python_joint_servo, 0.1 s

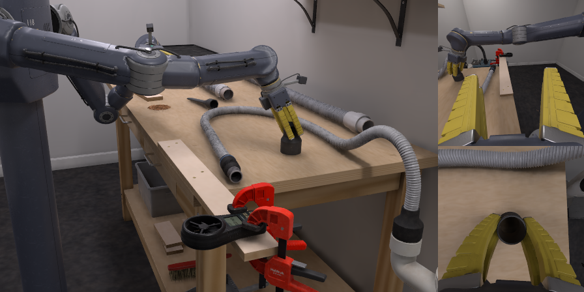R joints 77 4 -74 44 -143 79 3, 867 -22 68, 43 11 -90, 25 -97 0, 41. L joints 8 30 14 138 -102 85 -47, 407 175 250, 28 -96 -7, -95 -29 11, 110. Camera 732 -1341 478, -6 94 -33, 100 7 0
right.servo_j([1.352, 0.066, -1.296, 0.764, -2.496, 1.382, 0.059])
right.gripper.move(0.041)
left.servo_j([0.147, 0.518, 0.238, 2.404, -1.773, 1.482, -0.815])
left.gripper.move(0.110)

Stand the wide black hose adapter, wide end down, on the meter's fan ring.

right.servo_j([1.399, 0.095, -1.308, 0.821, -2.487, 1.444, 0.067])
right.gripper.move(0.031)
